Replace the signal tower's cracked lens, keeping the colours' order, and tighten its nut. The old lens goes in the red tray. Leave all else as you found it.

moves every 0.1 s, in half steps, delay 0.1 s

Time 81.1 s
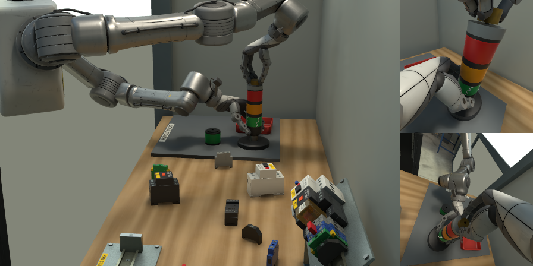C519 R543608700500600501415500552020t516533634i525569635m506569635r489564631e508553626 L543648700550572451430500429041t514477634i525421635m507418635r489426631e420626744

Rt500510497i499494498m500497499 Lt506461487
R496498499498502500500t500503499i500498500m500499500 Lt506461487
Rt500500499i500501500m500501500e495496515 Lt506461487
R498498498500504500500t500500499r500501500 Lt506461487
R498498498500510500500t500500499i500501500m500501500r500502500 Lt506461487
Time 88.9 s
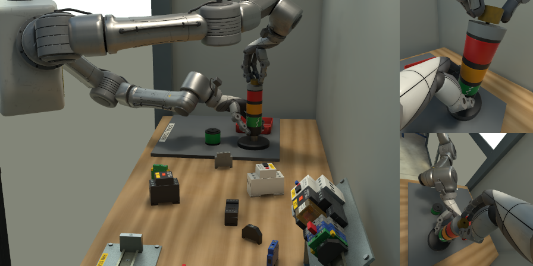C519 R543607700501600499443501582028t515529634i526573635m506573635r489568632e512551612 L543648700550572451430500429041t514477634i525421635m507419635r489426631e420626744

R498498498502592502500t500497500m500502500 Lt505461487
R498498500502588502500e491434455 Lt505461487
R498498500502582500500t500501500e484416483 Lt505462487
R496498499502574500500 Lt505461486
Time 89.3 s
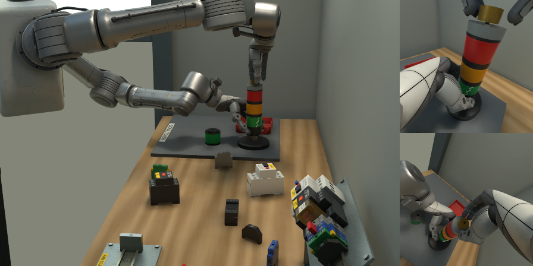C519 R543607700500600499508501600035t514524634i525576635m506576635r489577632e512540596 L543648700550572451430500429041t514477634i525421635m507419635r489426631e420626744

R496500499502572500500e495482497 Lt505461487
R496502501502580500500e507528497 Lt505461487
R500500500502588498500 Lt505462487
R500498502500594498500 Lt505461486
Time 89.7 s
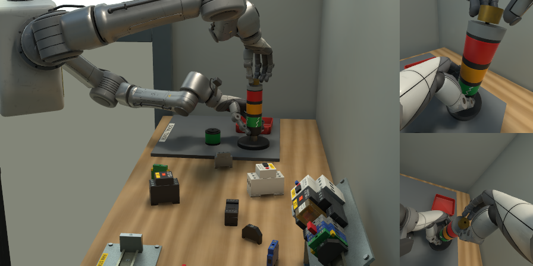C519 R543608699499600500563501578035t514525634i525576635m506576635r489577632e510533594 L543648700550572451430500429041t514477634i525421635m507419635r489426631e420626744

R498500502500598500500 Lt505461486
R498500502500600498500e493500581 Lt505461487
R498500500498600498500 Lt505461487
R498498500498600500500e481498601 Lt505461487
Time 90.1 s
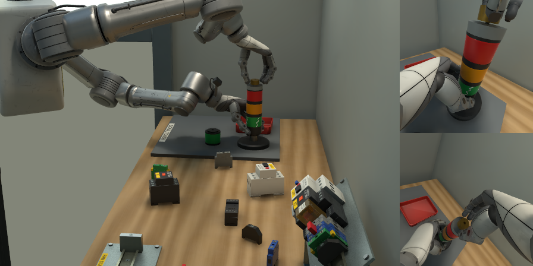C519 R543607700500600501599500515035t514525634i525576635m506576635r489577632e510534605 L543648700550572451430500429041t514477634i525421635m507419635r489426631e420626744

R498498500498600500500 Lt505461487
R498498500496600499500e469508606 Lt505461486
R498500500496600501500 Lt505461486
R496498501496600501500e461526603 Lt505461486
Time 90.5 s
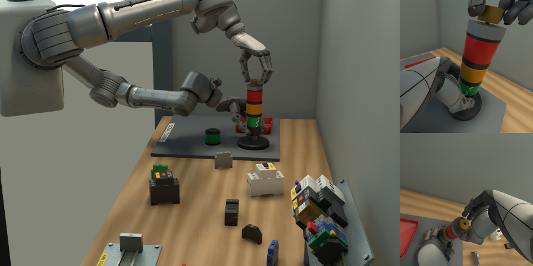C519 R543607700500600501587501450035t514525634i525576635m506576635r489577632e505535625 L543648700550572451430500429041t514477634i525421635m507419635r489426631e420626744

R496500499496598501500e445510606 Lt505461487
R496500499498584500500e440502603 Lt505461486
R496496501500566500500e446510588 Lt505461486
R496496499500538500500 Lt505461486
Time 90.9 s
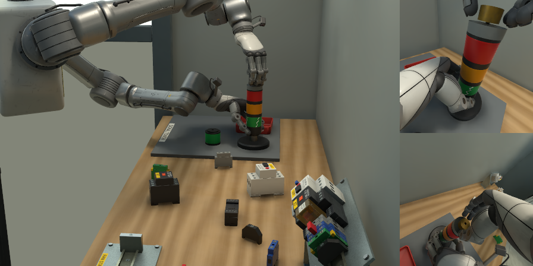C519 R543608700500600500528500404035t514525634i525576635m506576635r489577632e496536646 L543648700550572451429500429041t514477634i525421635m507419635r489426631e420626744

R498496498 Lt505461487
Lt505461486
R497500496500500500500 Lt505461486
Lt505461487
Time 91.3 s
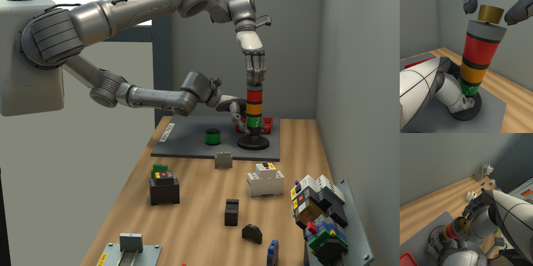C519 R543607700500600500517500401035t514525634i525576635m506576635r489577632e492537652 L543648700550572451430500429041t514477634i525421635m507419635r489426631e420626744

Lt505461487
R500498498t500501500i500498500m500498500r500498500 Lt505461486
Rt501504500i500495500m500495500r500494500 Lt505461486
R500498498500498500500i500495500e492504514 Lt504461486
R500498498500496500500i500495500m500495500r500494500e491500516 Lt504461486
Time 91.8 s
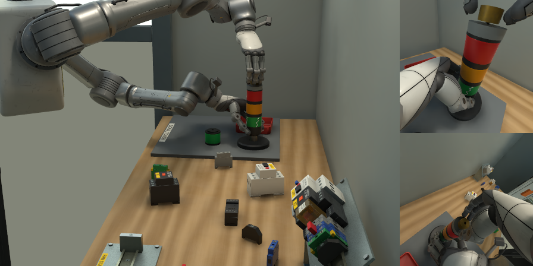C519 R543607700500600500517500401031t515527634i525574636m506574635r489574632e492537652 L543648700550572451429500429041t514477634i525421635m507419635r489426631e420626744

Rt500503501i500495500m500495500r500494500e490498510 Lt504461486
R499498496500498500500i500495500m500499500r500494500 Lt504461487
R500498498500492500500t500501500i500499500m500501500r500494500 Lt504461487
R500500498500470500500t500506498i499496499m500497499r500497500 Lt504461486
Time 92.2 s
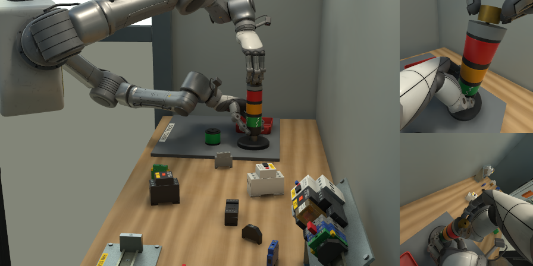C519 R543607700500600500519500402023t515530635i525569636m506570636r489566632e490535653 L543648700550572451430500429041t514477634i525421635m507419635r489426631e420626744

R500500498500446500500t501512496i499493497m500495498 Lt504461486
R497500496500424500500t501512497i499493498m500494498 Lt504461486
R499498496500408500500t501513496i499493497 Lt504461486
R499498496500400500500t501514496i499492498 Lt504461486
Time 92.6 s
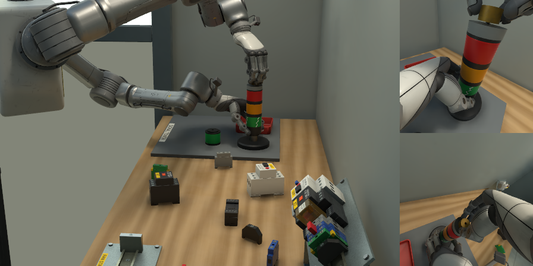C519 R543607700500600500555500416020t515532634i525568635m506569635r489563632e494527645 L543648700550572451429500429041t514477634i525421635m507419635r489426631e420626744

R499498496502400500500t501515495m500495498 Lt504461486
R501496496502400502500t501515496i499492498 Lt504461486
R501498496500400502500t501515496e528488405 Lt504461486
R501498496502400500500t501515496 Lt504461487
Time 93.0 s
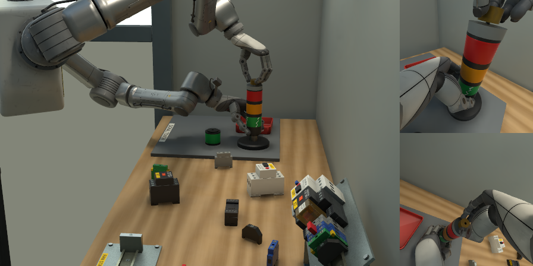C519 R543607700500600499597500477020t516532634i525567635m506569635r489563632e500519626 L543648700550572451429500429041t514477634i525421635m507419635r489426631e420626744

R501498496502400500500t501515495e525508408 Lt504461486
R501498496502400502500t501515495 Lt504461486
R503498495502402502500t500515496e512510437 Lt504461486
R504496497502416500500t500514496 Lt504461486
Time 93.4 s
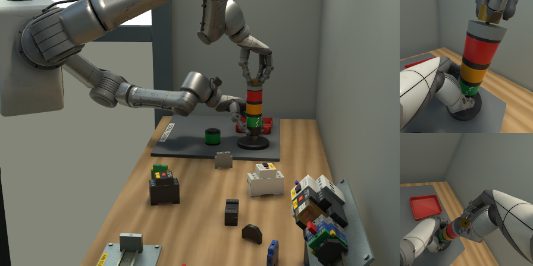C519 R542607700500600499586501551020t516532633i525567635m506569635r489563632e505519607 L543648700550572451430500429041t514477634i525421635m507419635r489426631e420626744

R504496497502434500500t500514496 Lt504461486
R504498497502442502500t500514496 Lt504461486
R506498499502442500500t500515496e508518498 Lt504461486
R504498501500442498500t500514496e528570478 Lt504461486
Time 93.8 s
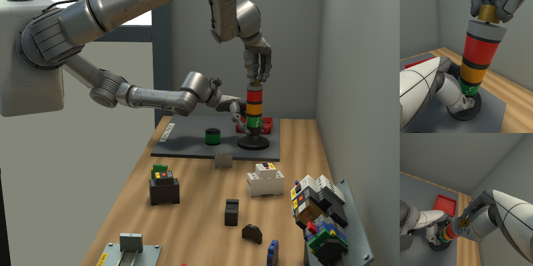C519 R542607700500600499546501589020t516532633i525567635m506569635r489563632e505518602 L543648700550572451430500429041t514477634i525421635m507419635r489426631e420626744

R504498499500442500500t500515495e537606468 Lt504462487
R506498499500438502500t500516496e533620483 Lt504462487
R504498499500424502500t500515496 Lt504462487
R504498499500410502500t500515496 Lt504462487
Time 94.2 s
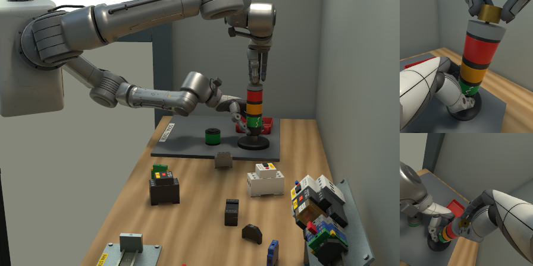C519 R543607700501600500501500600020t515532634i525567635m506569635r489563632e511536596 L543648700550572451430500429041t514477634i525421635m507418635r489426631e420626744

R502498500500402502500t500515495 Lt504462487
R500498500498404502500t500515495 Lt504462487i497527492
R500498502498416500500t500514496 Lt504462487
R498498502498434500500t500513496i498490497m500494498 Lt504462487
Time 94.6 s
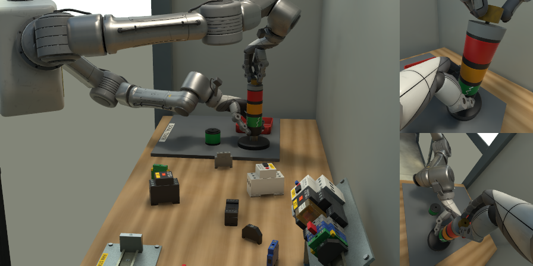C519 R543607699501600500436500577020t516533633i525568636m506569635r489563632e512551612 L543648700550572451430500429041t514477634i525421635m507419635r489426631e420626744

R496498501498464500500t500513496 Lt504462487
Rt500513496 Lt504462487
Rt500514496 Lt504462487
Rt499513496 Lt504462487
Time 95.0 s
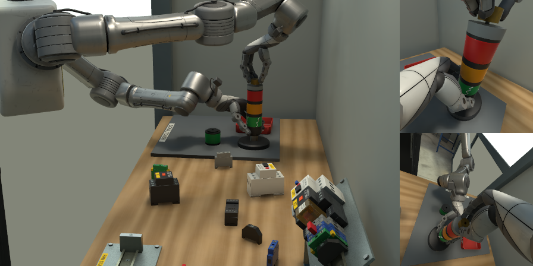C519 R543607700500600500416500554020t516533633i525568636m507569635r489563632e508553625 L543648700550572451429500429041t514477634i525421635m507418635r489426631e420626744

R498500498500500500500t499513496 Lt504462487
Rt499513496 Lt504462487
Rt499513496 Lt504462487
Rt499513496 Lt504462487
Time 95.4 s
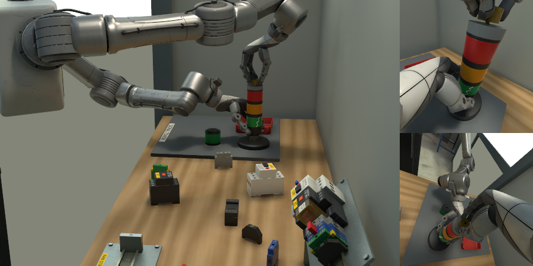C519 R543607700501600500415500553020t516533633i525568636m507569635r489563632e508553625 L543648700550572451430500429041t514477634i525421635m507418635r489426631e420626744

Rt499511497i499492497m500495498 Lt504462487
R498498500t500504499i500497499m500498499 Lt504462487
R498498502500502502500t500499500i500501500m500501500 Lt504462487
R498498502500504502500r500501500 Lt504462487
R496498501498508500500t500499500i499500500m500501500r500502500 Lt504462487
R498500498498528500500i499500500m500501500r500502500 Lt504462487
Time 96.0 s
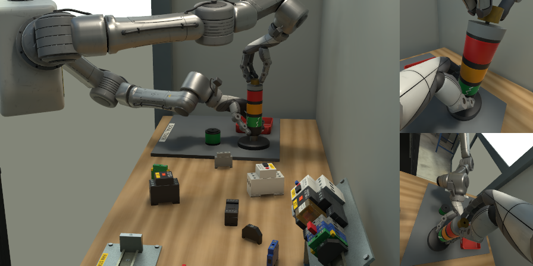C519 R543607700500600500416500555023t515531634i525570636m507570635r489564632e508553626 L543648700550572451430500429041t514477634i525421635m507418635r489426631e420626744

R498500498500552500500t500498500i500502500m500503500r500503500 Lt504462487
R497498496502576500500t499495500i500507500m500505500r500506500e523490396 Lt504462487
R497498496502594500500t499494500r500509500 Lt504462487
R497498496502598502500i500503500r500509500e507460409 Lt504462487
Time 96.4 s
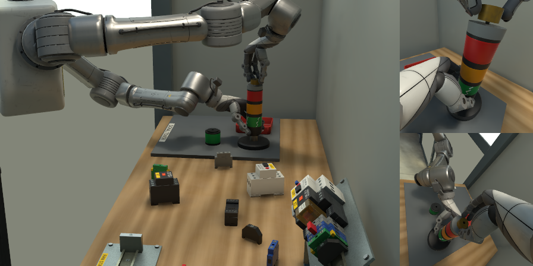C519 R544607700501600499441502581029t515528634i525573636m507574635r489568632e512552610 L543648700550572451429500429041t514477634i525421635m507419635r489426631e420626744

R498498498502594502500t500499501 Lt504462487
R498498500502588500500e490434461 Lt504462487
R496498501504582499500t500501500 Lt504462487
R496498499504578499500e492464491 Lt504462487
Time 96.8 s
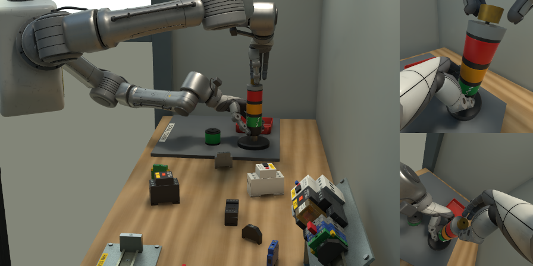C519 R543607700500600498516502599035t514525634i525576636m507576635r489577632e512539595 L543648700550572451430500429041t514477634i525421635m507419635r489426631e420626744

R496500499502580500500 Lt504462487
R498502500502582500500 Lt504462487
R500500502500588500500 Lt504462487
R500500502500596500500 Lt504462487
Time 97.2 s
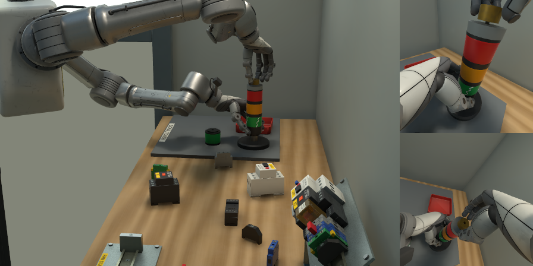C519 R543607700499600500570501572035t514525634i525576636m507576635r489577632e511534594 L543648700550572451430500429041t514477634i525421635m507419635r489426631e420626744

R498498502500600498500 Lt504462487
R498500500498602498500e489496592 Lt504462487
R498500500498602498500 Lt504462487
R498498500498602498500 Lt504462487
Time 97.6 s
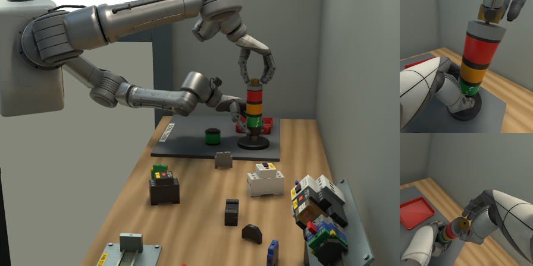C519 R543607700499600501600500504035t514525634i525576636m507576635r489577632e510535608 L543648700550572451430500429041t514477634i525421635m507419635r489426631e420626744

R498500500498600500500e475514605 Lt504462487
R498500500498600500500 Lt504462487
R498498498496600501500e463522605 Lt504461487
R498500498496600503500e448506612 Lt503462487
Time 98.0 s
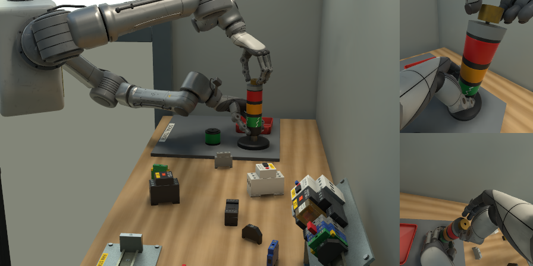C519 R543607700500600501575501434035t514525634i525576636m507576635r489577632e505537628 L543648700550572451430500429041t514477634i525421635m507419635r489426631e420626744

R496500499498590502500e440494609 Lt503462487
R496496499498576500500e439506597 Lt503461487
R496494501498548500500 Lt503461487
R496496501500518500500 Lt503462487
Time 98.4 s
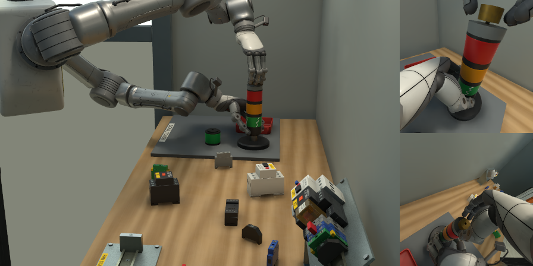C519 R543607700500600500521500402035t514525634i525576636m507576635r489577632e494537649 L543648700550572451429500429041t514477634i525421635m507419635r489426631e420626744

Lt503461486
Lt503461486
Ri500498500m500499500r500498500 Lt503461487
Rt501504500i500494500m500496500r500495500e492504514 Lt503462487
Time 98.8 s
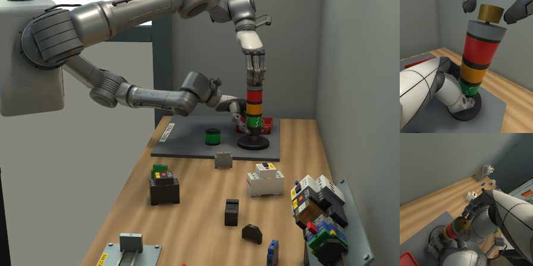C519 R543607700500600500518500402035t514525634i525576636m507576635r489577632e492538652 L543648700550572451430500429041t514477634i525421635m507419635r489426631e420626744

R499500496500498500500i500494500m500495500r500494500 Lt503461486
Rt501504501i500493500m500495500r500494500e492498510 Lt503461486
R499500494500498500500t501503501i500493500m500495500r500494500 Lt503461486
R497498496500496500500t501504500i500496500m500495500r500494500 Lt503461487
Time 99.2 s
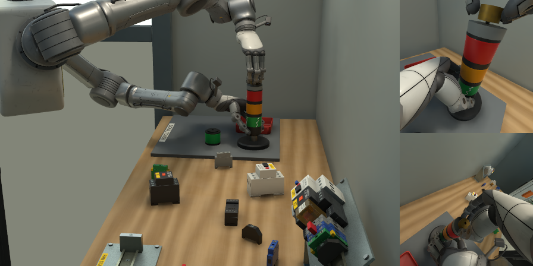C519 R543607700500600500519500402024t515529635i525569636m507571636r489570632e491536652 L543648700550572451430500429041t514477634i525421635m507419635r489426631e420626744

R497498496500496500500t500502499i500497499m500499499r500494500 Lt503461487
R498500498500478500500t501509498i499494498m500499499 Lt503461486
R500500498500454500500t501516496i498491497m500497498e509466474 Lt503461486
R499498496500430500500t502518495i498488496m500495498 Lt503461486
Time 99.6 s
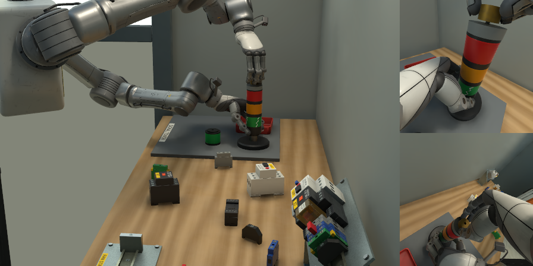C519 R543607700500600500532500405022t515531634i525568636m507569635r489563632e492534651 L543648700550572451429500429041t514477634i525421635m507419635r489426631e420626744

R499498496500412500500t501517495 Lt503461486
R499498496500404500500t501518494i499488496m500494498r500499500 Lt503461486
R499498496500402500500t501518495 Lt503461486
R501498496502400500500t501518495 Lt503461486
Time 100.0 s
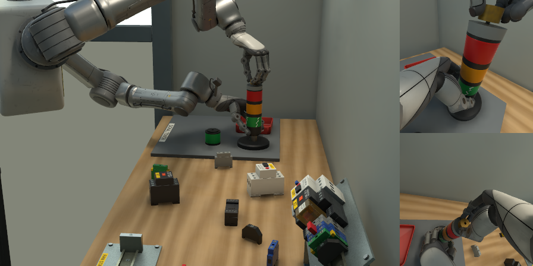C519 R543607700500600499584499445020t515532634i526567636m507569635r489562632e496522637 L543648700550572451429500429041t514477634i525421635m507419635r489426631e420626743

R501498496502400502500t501518495 Lt503461486
R499498496502402502500t501518495 Lt503461486
R501498496502402500500t501518495e525506408 Lt503461486
R501498496502402500500t501517495 Lt503461486
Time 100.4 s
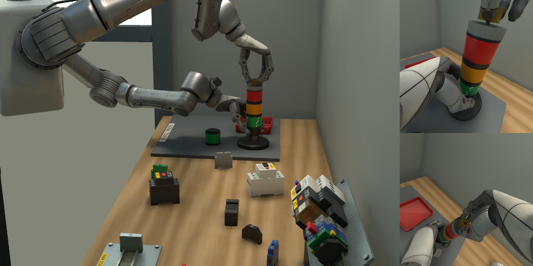C519 R543607700500600499599500517020t515532634i526567636m507569635r489562632e503519617 L543648700550572451430500429041t514477634i525421635m507419635r489426631e420626743

R501498496502402502500t501517495e515512428 Lt503461486
R501498496502412502500t501517495 Lt503461486
R502498498502424500500t501517495 Lt503461486
R502498498500432500500t501517495 Lt503461486
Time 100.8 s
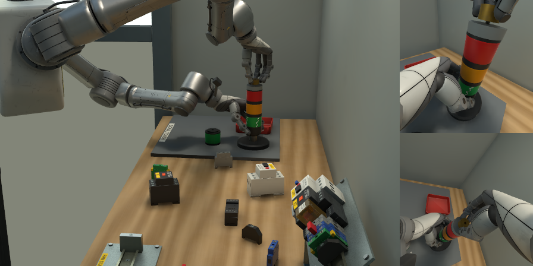C519 R543607700500600499564501577020t515532634i526567636m507569635r489562632e506519602 L543648699550572451430500429041t514477634i525421635m507419635r489426631e420626744

R504496497500438500500t501517495 Lt503461486
R504498499502442500500t501517495e521552484 Lt503461486
R502498500502442500500t501517495e536600467 Lt503461486
R504498497500436500500t501518495e536624477 Lt503461487
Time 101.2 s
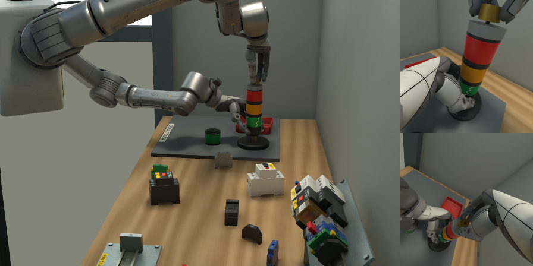C519 R543607700500600499528501596020t515531634i526567636m507568635r489562632e507522599 L543648700550572451430500429041t514477634i525421635m507419635r489426631e420626743

R504498497500422502500t501518495e528626507 Lt503461486
R502498498500412502500t501518495 Lt503461486
R502498500500404502500t501517495i497487496 Lt503461486
R502498500498406502500t501517495 Lt503461486
